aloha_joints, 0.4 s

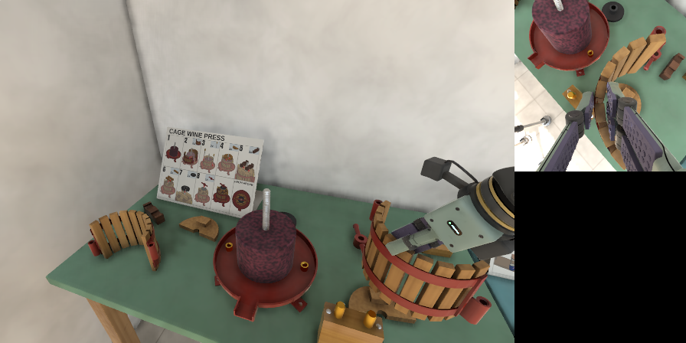R joints 94 95 -52 120 -59 89 -9, 586 -118 309, 35 35 -87, 72 -70 1, 16. Torso joints 611. Base. Camera 242 27 615, 82 26 -51, 30 -95 0
[1.634, 1.665, -0.906, 2.100, -1.024, 1.559, -0.162, 0.13, 0.611, 0.000, 0.000, 0.000]

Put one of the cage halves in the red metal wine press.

[1.480, 1.684, -0.795, 2.163, -0.825, 1.607, -0.264, 0.00, 0.611, 0.000, 0.000, 0.000]
